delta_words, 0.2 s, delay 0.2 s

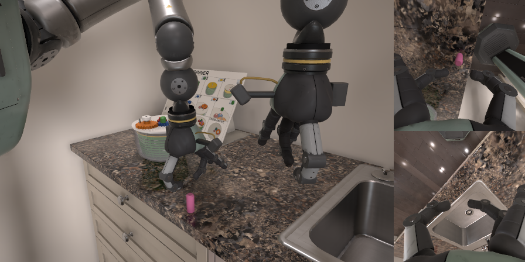R 139 187 371, -2 100 1, -1 -1 100, 30, tips 0 -25 129, 23 103 129, 0 22 131, -23 102 130. L -27 311 568, 5 100 4, -70 6 -71, 37, tips 0 28 129, 23 -103 129, 0 -27 130, -23 -103 129. Base. Camera 386, -1 31 95, 100 2 0

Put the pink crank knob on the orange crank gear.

R near 1 tipaway 0 open 1t500500500i500500500m500500500r500501499 L left 1 down 2 near 1 tipaway 0t500500500i500500500m500500499r500501500 B500500500
